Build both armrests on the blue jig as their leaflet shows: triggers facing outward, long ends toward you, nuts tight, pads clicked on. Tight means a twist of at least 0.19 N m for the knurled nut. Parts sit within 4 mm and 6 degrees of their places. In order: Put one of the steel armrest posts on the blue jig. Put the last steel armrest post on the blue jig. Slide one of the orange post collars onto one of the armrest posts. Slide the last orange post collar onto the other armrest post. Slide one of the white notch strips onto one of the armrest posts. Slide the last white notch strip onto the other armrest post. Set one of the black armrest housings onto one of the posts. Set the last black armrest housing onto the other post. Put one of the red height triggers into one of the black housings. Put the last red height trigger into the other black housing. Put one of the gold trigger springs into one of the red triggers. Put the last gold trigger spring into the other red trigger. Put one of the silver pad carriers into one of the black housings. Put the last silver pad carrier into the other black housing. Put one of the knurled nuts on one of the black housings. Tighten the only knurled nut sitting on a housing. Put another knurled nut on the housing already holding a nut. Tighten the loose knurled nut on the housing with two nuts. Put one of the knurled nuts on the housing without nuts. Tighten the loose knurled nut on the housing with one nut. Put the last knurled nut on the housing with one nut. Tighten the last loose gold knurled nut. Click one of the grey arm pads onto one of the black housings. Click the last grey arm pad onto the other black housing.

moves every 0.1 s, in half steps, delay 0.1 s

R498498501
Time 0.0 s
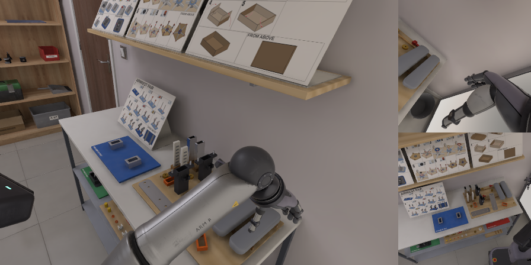C529 R544601335500600500590500545081t513490603i518589604m503590605r489590602e471599294

hold
R498500501
Re491486497
Re484476495
Re481470494
Re479466494
Re479464494
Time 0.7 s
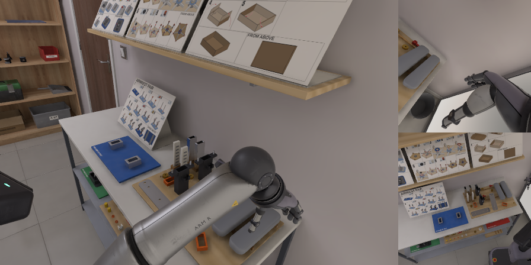C529 R544601335500600500590500545081t513490603i518589604m503590605r489590602e468595293

Re479460492
Re479458492
Re477454493
Re477452493
Re479448494
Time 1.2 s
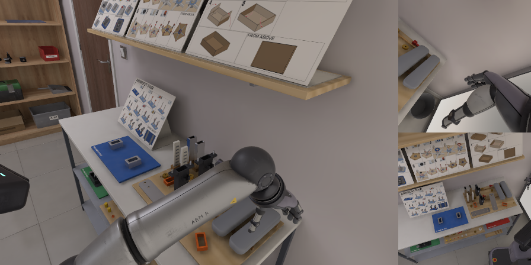C529 R544601335500600500590500545081t513490603i518589604m503590605r489590602e464587292

R498500501e479446494
Re481446494
Re482444496
Re484442495
Re484440497
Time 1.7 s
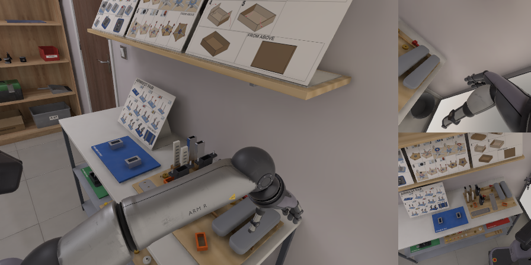C529 R545601335500600500590500545081t513490603i518589604m503590605r489590602e460576291

Re487440498
Re489440497
Re491440499
Re493440498
Re496440499
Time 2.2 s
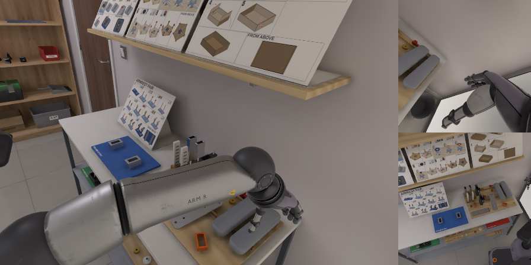C529 R545601335500600500590500545081t513490603i518589604m503590605r489590602e458564290

Re496440501
Re498442501
Re501444502
Re503446501
Re503446503
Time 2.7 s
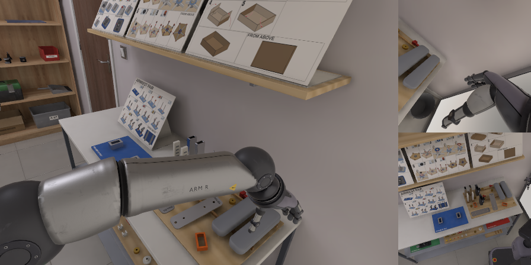C529 R545601335500600500590500545081t513490603i518589604m503590605r489590602e458553290

Re505446503
Re506446504
Re508448504
Re510450505
Re510450505
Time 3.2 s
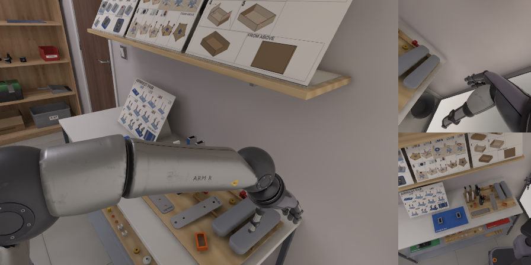C529 R544601335500600500590500545081t513490603i518589604m503590605r489590602e459542291

Re512450504
Re513450506
Re515452506
Re515452506
Re517454507
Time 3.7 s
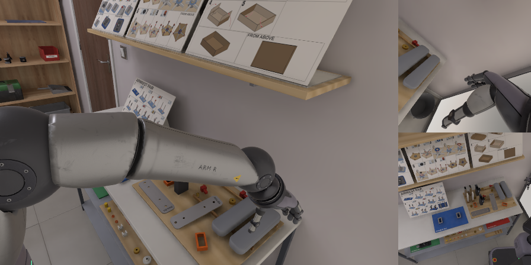C529 R545601335500600500590500544081t513490603i518589604m503590605r489590602e461533292

Re517454507
Re517456507
Re517458507
Re520460508
Re520460508
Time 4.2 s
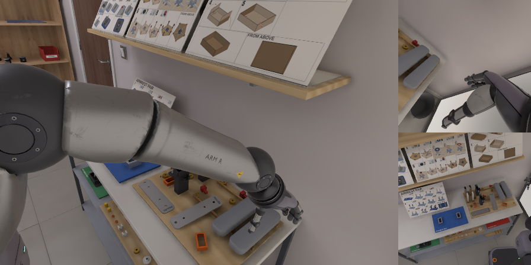C529 R545601335500600500590500544081t513490603i518589604m503590605r489590602e465524294

Re520460508
Re521460508
R499498503e520466508
Re517470507
R498498501e515476506
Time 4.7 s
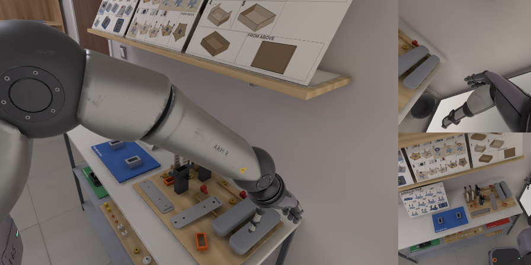C529 R544602335500600500590500544081t513490603i518589604m503590605r489590602e469517295

Re512478504
Re512480504
hold
Re508486504
R498496501
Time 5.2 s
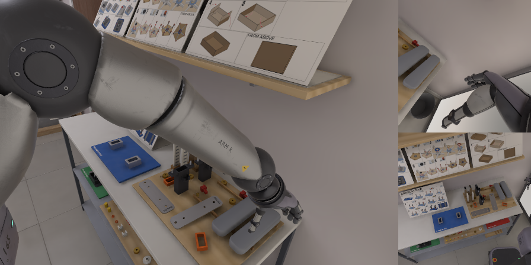C529 R545601335500600500590500544081t513490603i518589604m503590605r489590602e471513296

Re507488502
hold
hold
hold
hold
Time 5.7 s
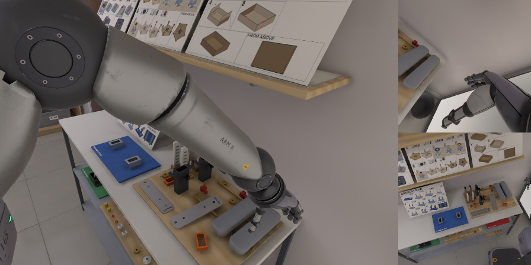C529 R544601335500600500590500544081t513490603i518589604m503590605r489590602e472512296

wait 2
Ri501500500r500487501
Ri502500500m501500500r500463494
Rm502500500r502447471
Rr502459456
Rr502483463
Rr501497482
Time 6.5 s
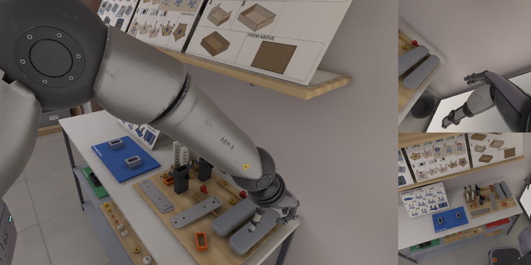C529 R545601335500600500590500544081t513490603i520589604m505590605r491534563e472512296

Rr500499494
Rr500499496
Rr500500497 B501501504
B503503512
B505505522
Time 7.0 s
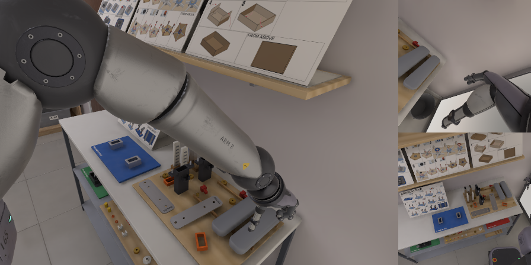C529 R544601338500600500589500546081t513489603i520589604m505590605r492534555e472512298

B506507531
B508509541
B510512550
B512514557
B513515563
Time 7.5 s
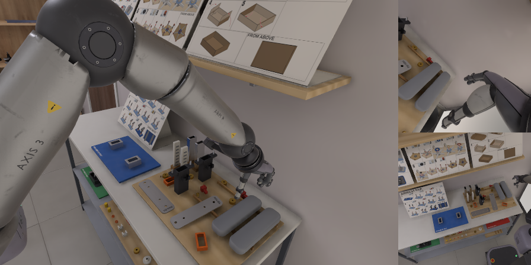C529 R537601368500600500580500560081t513489603i520589604m505590605r492534555e473512317

B514516569
B515517574
B515519578
B515519580
B516519580
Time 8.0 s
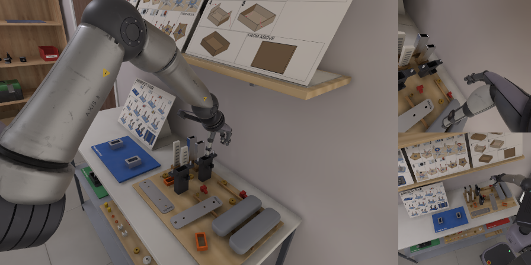C529 R515601417500600500560500580081t513489603i520589604m505590605r492534555e467512350

B516519580
R497498499 B516519578
B515518575
B514517571
B513516566
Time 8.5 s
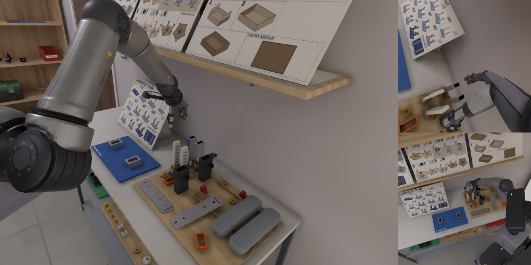C529 R478601458500600500535500594081t513489603i520589604m505590605r492534555e451512380

B512514559
B510512552
B509510543
B507508534
B505505525
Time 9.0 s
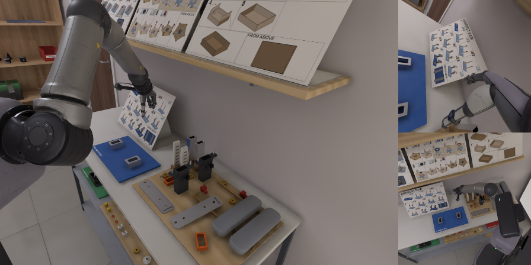C529 R448601478500600500517500599081t513489603i520589604m505590605r492534555e437512396

B503503516
hold
hold
R503500497t500501500i500499500m500499500 B500500500
R520504496500496500500t500509501i500488501m500491500
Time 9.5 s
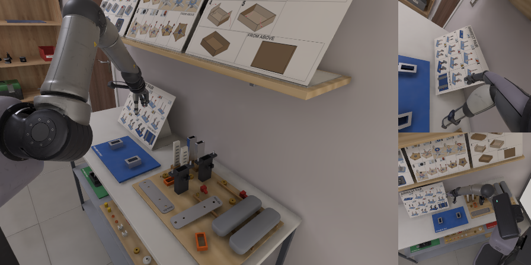C529 R444601480500600500514500599081t513490603i520589604m505589605r492534555e435512399

R543512496500490500500t500511501i500485501m500488500
R578522495500478500500t500515501i500487500m500488500
R609530493500466500500t500513500i500489500m500488500
R632536492500452500500t500511500i500495500m500488500
R642540491500440500500t500506500i500495500m500495500
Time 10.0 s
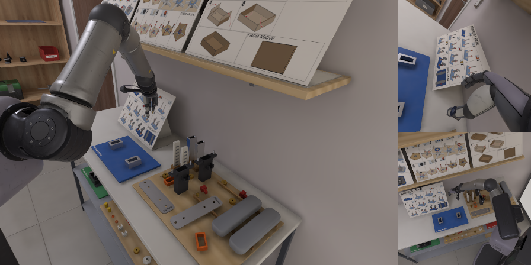C529 R459605480500600499498501600049t513508605i520569605m505571605r492534555e457517398

R647542487502430499500t500501500i501500500m500498500
R649542485502426499500t500510499i500495500m500496499r500500499
R648544476502426499500t500502500i500498500m500497500r500501500
R644544469502430499500t500510499i499494500m500494499r500500499
R623544466503444501500t500497500i500501500m500500501r500500501
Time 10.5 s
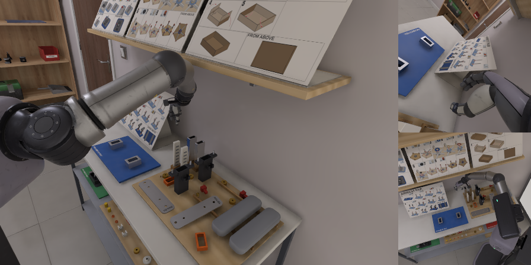C529 R487614477500600499450501587037t513516604i520565605m505565605r492534555e486542392

R595542469503458501500m500501500
R558540479
R530534488502486499500m500501500
R509524495
R501512497
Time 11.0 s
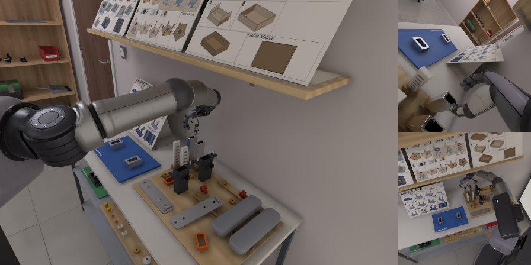C529 R500622473499600500435499576041t513513604i520567605m505567605r492534556e488555394

hold
hold
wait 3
R495498497
R495496497
hold
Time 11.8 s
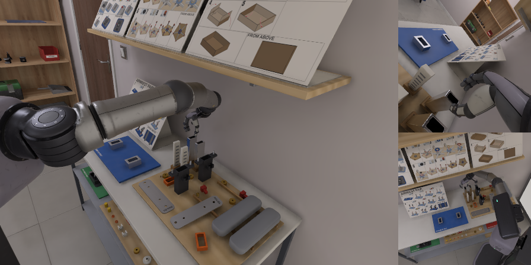C529 R500623473500600500435500576042t513513604i520567605m505567605r492534556e488555394

hold
hold
R501500497t500504500i500496500m500496500
R504502499t500505500i500495500m500495500
R504512499i500495500m500495500
R502524499t500503500i500498500m500498500
